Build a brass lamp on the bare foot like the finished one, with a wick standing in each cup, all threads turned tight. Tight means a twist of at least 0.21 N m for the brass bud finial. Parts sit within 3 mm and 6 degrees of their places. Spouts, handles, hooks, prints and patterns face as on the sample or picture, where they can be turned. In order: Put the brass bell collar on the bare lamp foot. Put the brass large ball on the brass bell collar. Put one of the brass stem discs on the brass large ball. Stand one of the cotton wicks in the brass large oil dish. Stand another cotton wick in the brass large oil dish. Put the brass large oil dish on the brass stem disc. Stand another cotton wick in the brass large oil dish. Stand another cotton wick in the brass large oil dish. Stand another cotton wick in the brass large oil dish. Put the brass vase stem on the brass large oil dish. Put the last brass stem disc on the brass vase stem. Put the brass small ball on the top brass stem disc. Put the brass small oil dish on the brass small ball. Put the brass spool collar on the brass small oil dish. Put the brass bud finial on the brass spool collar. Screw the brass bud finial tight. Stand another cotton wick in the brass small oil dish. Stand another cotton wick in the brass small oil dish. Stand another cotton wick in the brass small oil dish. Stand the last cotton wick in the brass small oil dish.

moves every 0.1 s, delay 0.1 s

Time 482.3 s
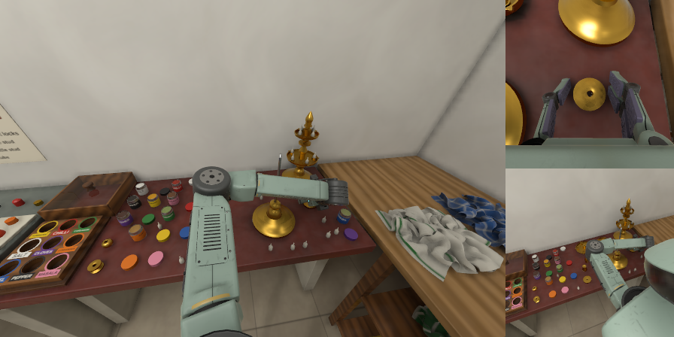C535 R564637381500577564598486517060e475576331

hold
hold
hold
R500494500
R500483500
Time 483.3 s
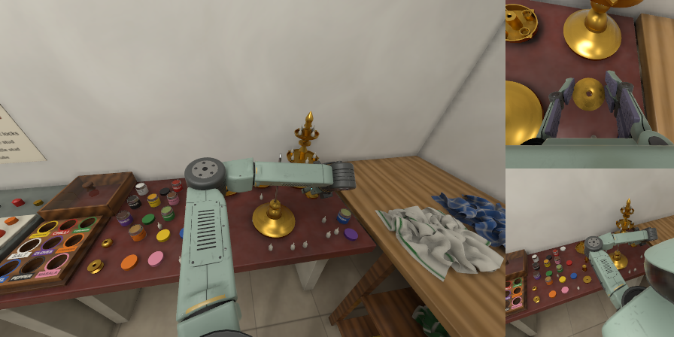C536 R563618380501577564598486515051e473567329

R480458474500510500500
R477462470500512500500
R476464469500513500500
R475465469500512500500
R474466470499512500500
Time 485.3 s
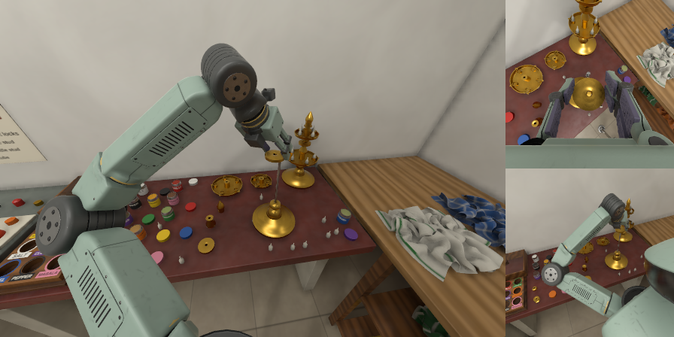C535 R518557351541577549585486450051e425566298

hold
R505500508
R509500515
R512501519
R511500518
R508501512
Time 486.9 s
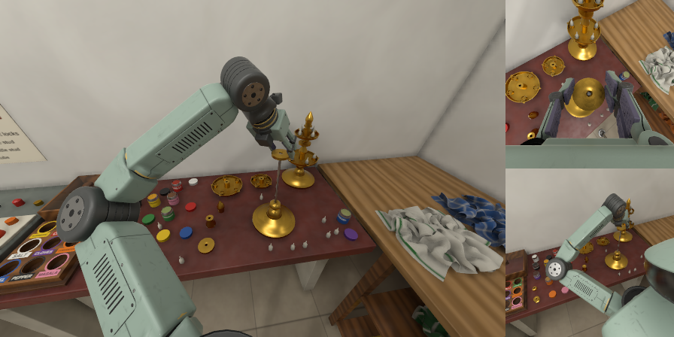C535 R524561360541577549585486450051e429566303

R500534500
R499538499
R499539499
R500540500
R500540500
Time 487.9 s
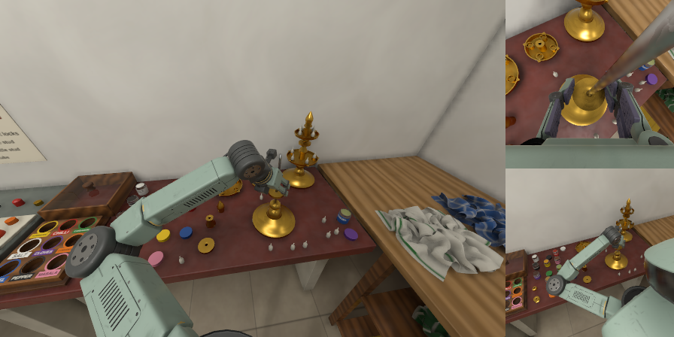C536 R524602360541577549585486450051e423592297

R499516500
R500509499499500500514
R500504499
R500501500500500500500
hold
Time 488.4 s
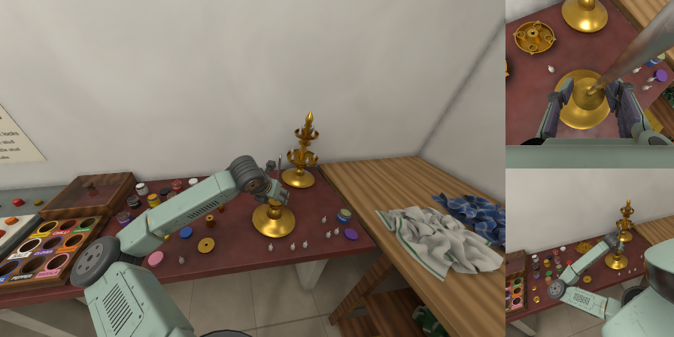C535 R524610360541577548585486450057e423598295

hold
hold
R494490490
R487480479
R481473472
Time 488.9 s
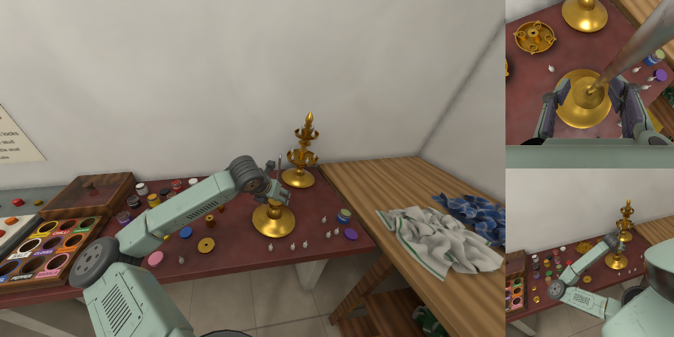C536 R523609358541577549585486450065e422598294

R479473473498499501464
R476481486495496504500
R475494505492494507500
R477505521489492508500
R480511529488491508500
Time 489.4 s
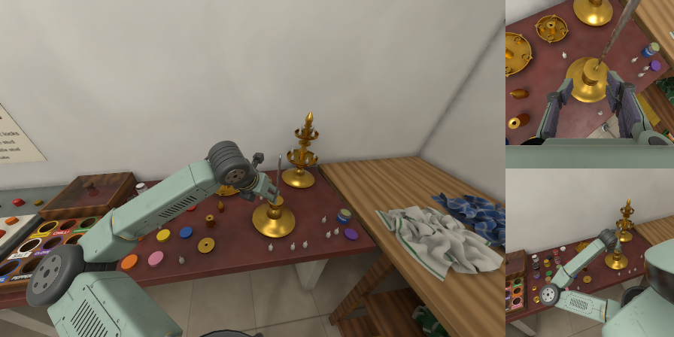C535 R511598350534582546589488455052e417589287

R485513533487490508500
R490513533487490508500
R496513534487490508500
R501512533487489507500
R507512533487489507500e535488536
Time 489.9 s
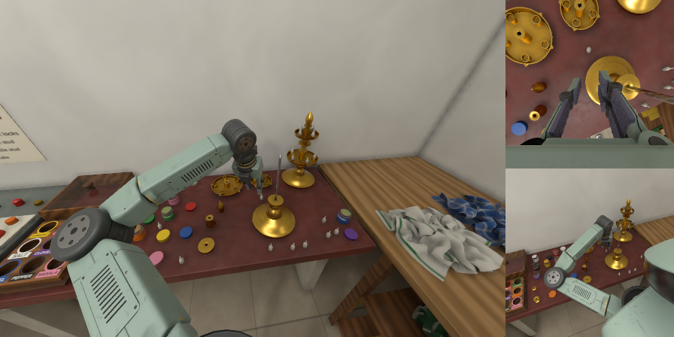C535 R504605367515595528596493474029e425577300

R512513533488489506500
R516518533487489505500
R518523530488490504500e543492530
R514532522492493503500e530496519
R508536512496496501500e515506510
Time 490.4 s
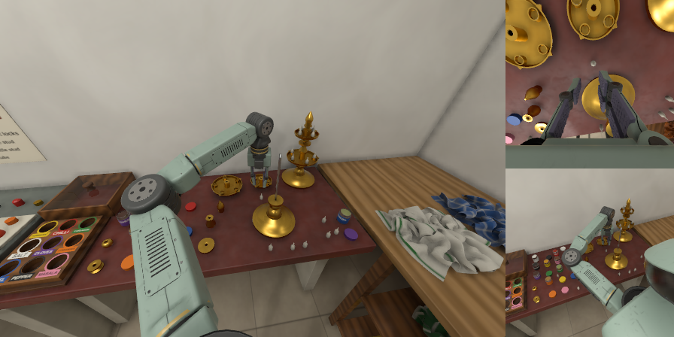C536 R510614385501600504600499496029e447572319

R504531505e505512505
R501520502500500500500
R500511500
R500506500
hold
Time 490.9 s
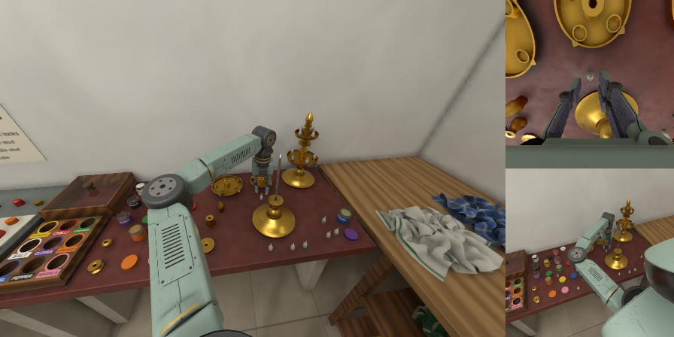C535 R512627388500600499600500499029e451576322

hold
hold
R501508500
R501516499
R500518499
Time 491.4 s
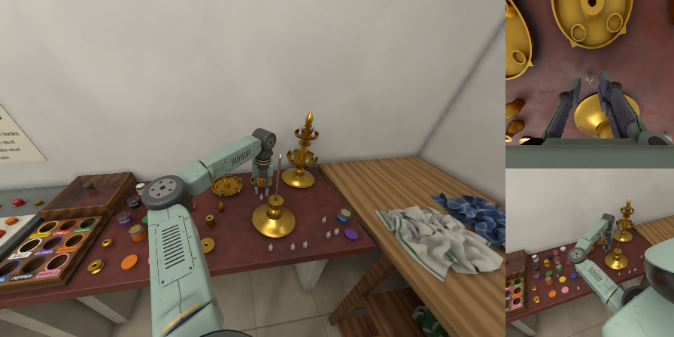C535 R512630388500600500600500499029e451577322

R500516500
R500512500
R500507500
R500504500
hold
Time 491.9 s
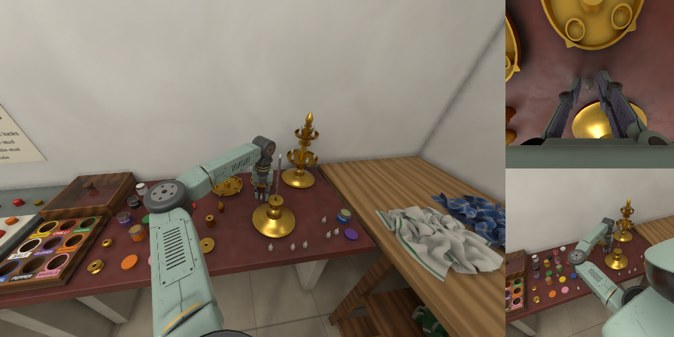C535 R512637388500600500600500499029e451580322

R500500500
hold
R500499500500500500480
hold
R500500500
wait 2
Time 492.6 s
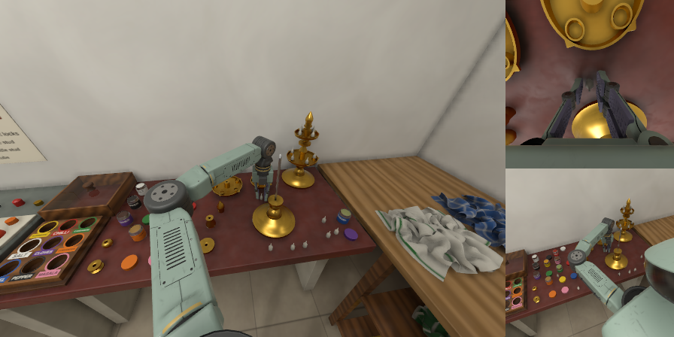C535 R512637388500600500600500499019e451580322

hold
R500499500
R500490500
R500479500
R499466500
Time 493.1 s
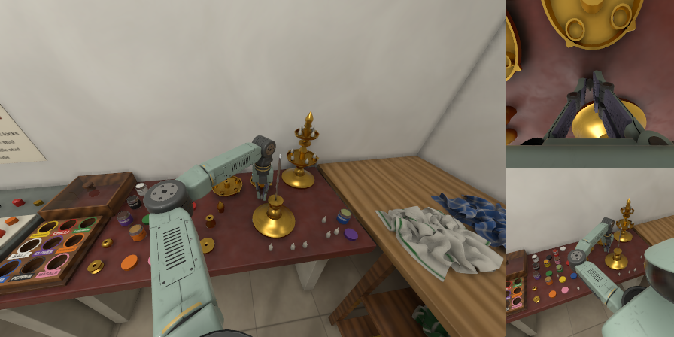C536 R512635388500600500600500499010e451579322

R497457501
R488459504
R478468507
R466484511
R457499515
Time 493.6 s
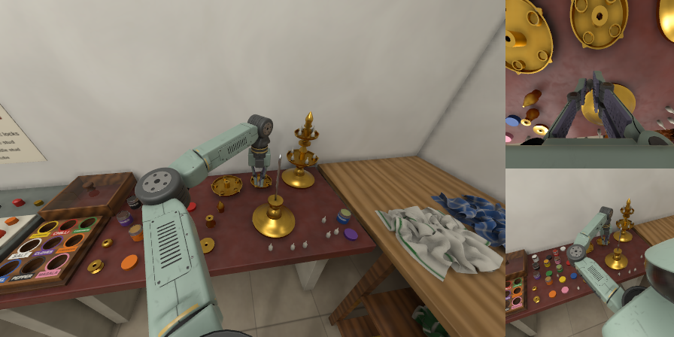C535 R507616390500600500600500499010e451569321

R455508516
R457512515
R466519511
R477526507
R491524504
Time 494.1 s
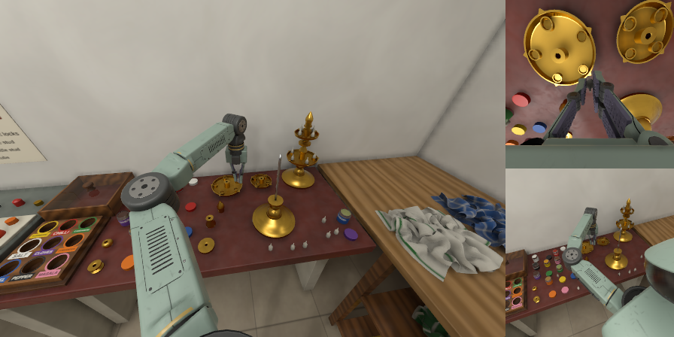C535 R485620397501600499600499499010e445572317

R498516501
R500509500
R500504500
hold
R500500500
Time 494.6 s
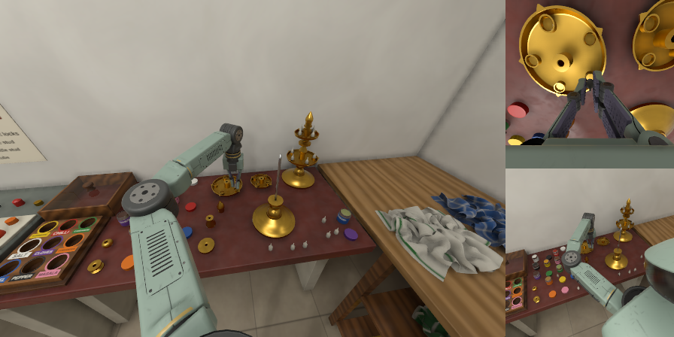C535 R482628398500600500600500499010e444576317

hold
hold
R500504500
R500507501
R500508501
R500507501
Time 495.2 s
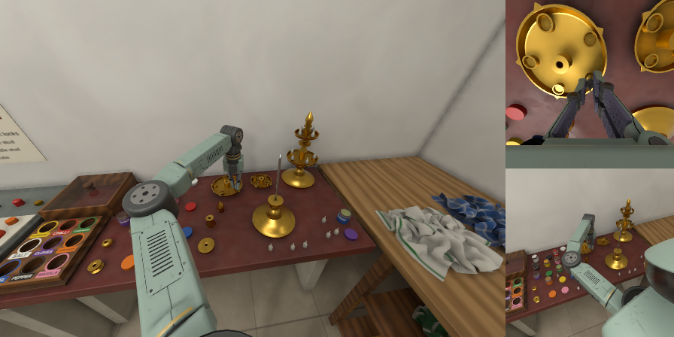C535 R482630399500600500600500499010e444576317

R500506500
R500505500500500500509
R500503500
hold
hold
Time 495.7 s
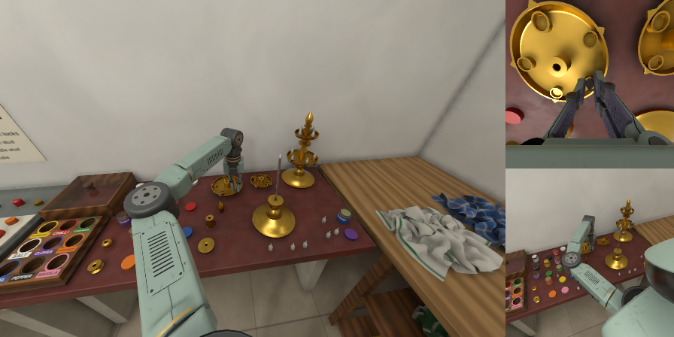C535 R482633399500600500600500499017e444578317

hold
hold
R500488500
R500476499e501493500
R503471491e497490497
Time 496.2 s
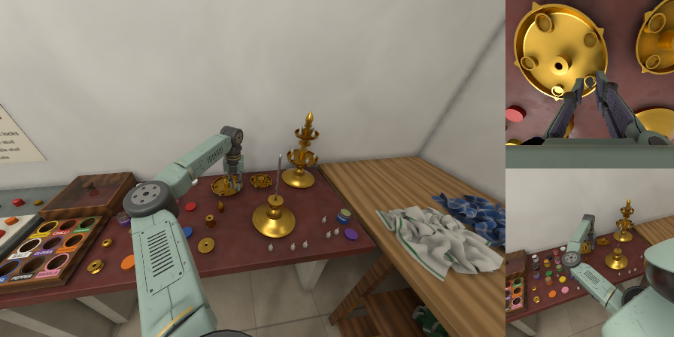C536 R482629399500600500600500499020e444577317

R508474482500500500509
R513481468
R518489456
R520492450
R521492448
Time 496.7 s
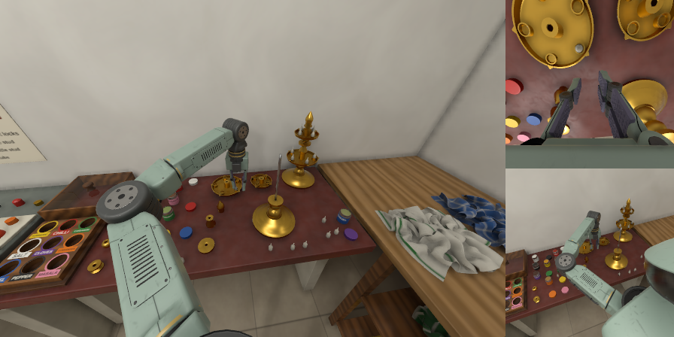C536 R489618382500600501600500499029e437572311

R520491450e485489483
R520492449e488479482
R521492449
R522493449
R525496451
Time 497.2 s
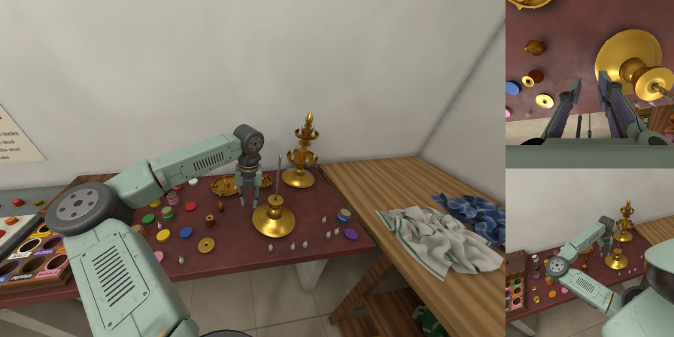C535 R500613355500600501600500499029e428565301

R529499454
R531503457
R530510460
R523522470e506507510
R513532483e503515509
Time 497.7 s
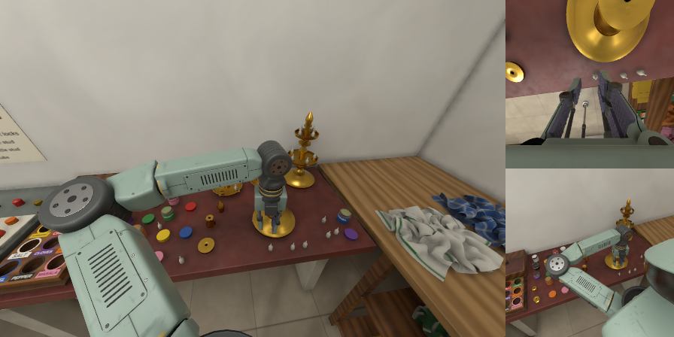C535 R515616331499600501600501499029e429561301

R506530493
R502520498
R501510499
R500505500
R500502501
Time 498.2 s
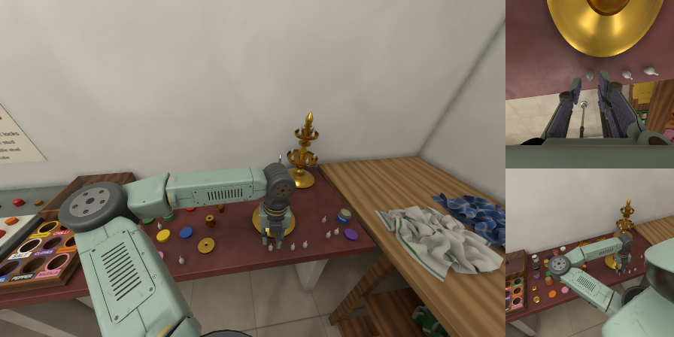C535 R517628328500600500600500499029e430567304

hold
R500500500
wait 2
R500508500
R500515500
R501517499
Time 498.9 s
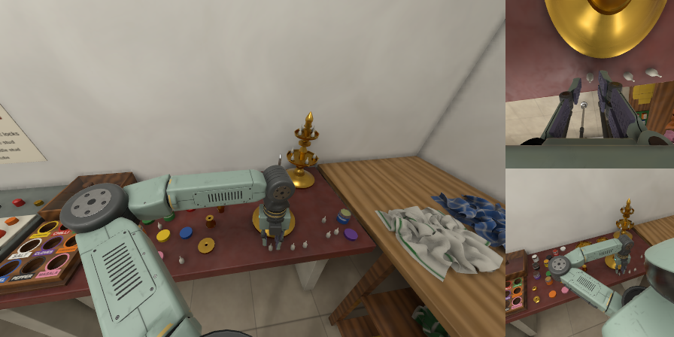C535 R517631328500600500600500499029e430567304

R500515499
R500512500
R500507500
R500503500
R500501500
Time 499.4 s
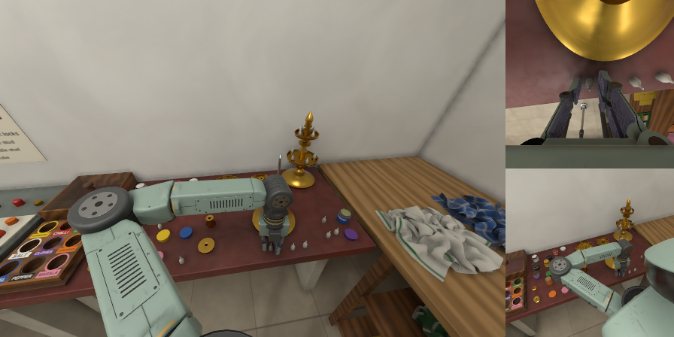C536 R517637328500600500600500499029e430571304

hold
hold
R500500500500500500481
hold
hold
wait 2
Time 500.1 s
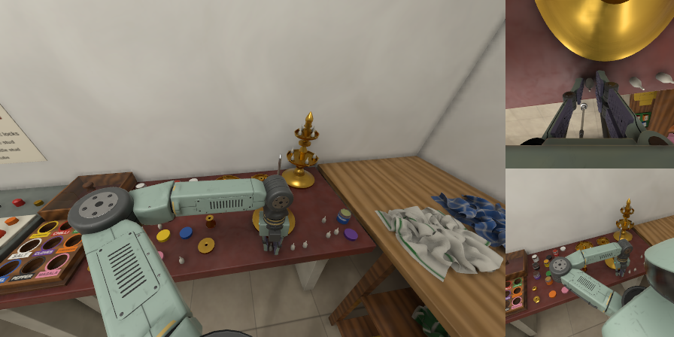C535 R517637328500600500600500499017e430571304

hold
R500498500
R500489500500500500497
R500478500
R499464500
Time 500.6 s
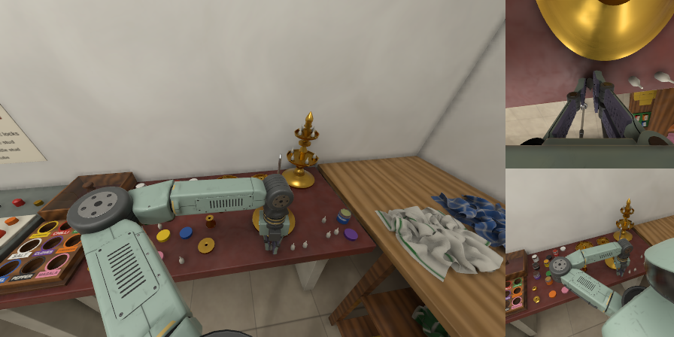C536 R517635328500600500600500499011e430570304

R497455503
R490458513e498486493
R482468524500500500496e495494492
R474483534500500500509e493501492
R469496539
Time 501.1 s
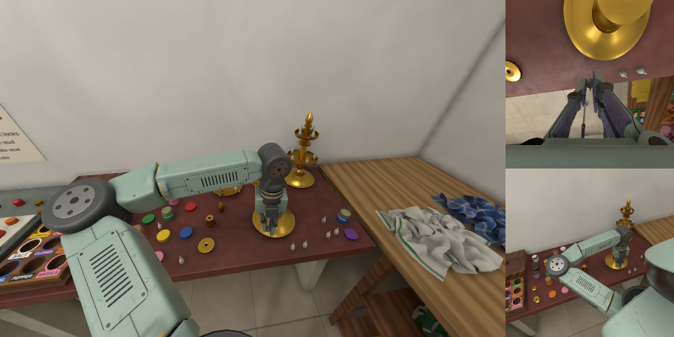C535 R513614333501600500600499499009e429562301

R467503542
R468505541
R468505541
R468504541
R467504542
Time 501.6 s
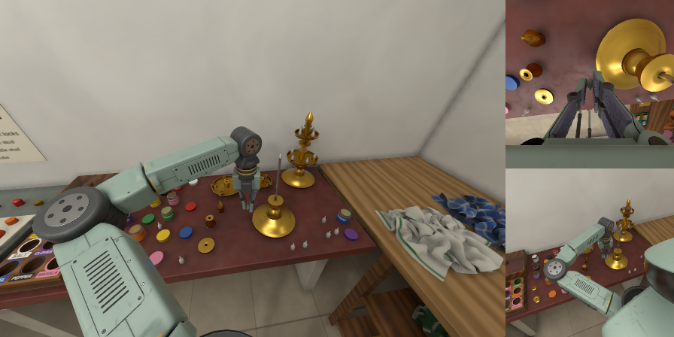C535 R496614355501600499600499499010e426565299

R468505542
R467505542
R468504541
R468505541
R469507540
